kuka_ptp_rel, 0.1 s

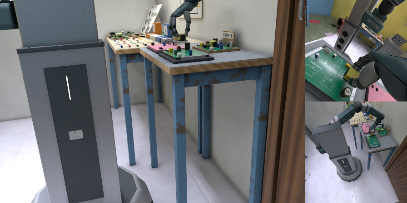R joints 83 60 68 89 -169, 99 -494 899, -12 0 -99, 3 100 0, 28, tips 15 25 124, 24 67 125, 7 68 125. Torso joints 673. Base. Camera -1071 -72 993, 93 -22 -31, -25 -97 -6

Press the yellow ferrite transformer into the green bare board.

PTP_REL {A1 -0.06, A2 0.02, A3 -0.03, A4 0.01, A5 0.07}
GRIP(13.1)
SET_base({forward -13.8, left 0.0, turn_left 0.00})
